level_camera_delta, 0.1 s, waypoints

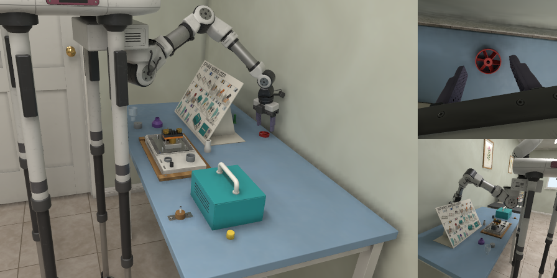R 298 600 1529, 13 99 11, 65 0 -76, 68. Base. Camera 1490, 3 41 91, 100 -7 0

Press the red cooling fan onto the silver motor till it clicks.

R499501500499499501500 B500500500
